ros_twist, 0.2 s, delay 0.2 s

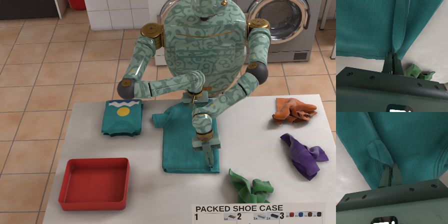R 364 -50 27, 0 0 -100, 3 -100 0, 6. L 646 4 24, 33 14 -93, -3 99 13, 4. Base. Camera 1773 -24 1455, -70 -8 -71, -3 100 -8

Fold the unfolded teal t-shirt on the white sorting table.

right_twist: {linear: {x: 0.001, y: -0.018, z: -0.001}, angular: {x: 0.00, y: 0.00, z: 0.00}}
right_gripper: {position: 0.018}
left_twist: {linear: {x: 0.000, y: -0.019, z: 0.002}, angular: {x: -0.01, y: -0.02, z: 0.00}}
left_gripper: {position: 0.016}
cmd_vel: {linear: {x: 0.000, y: 0.000}, angular: {z: 0.00}}
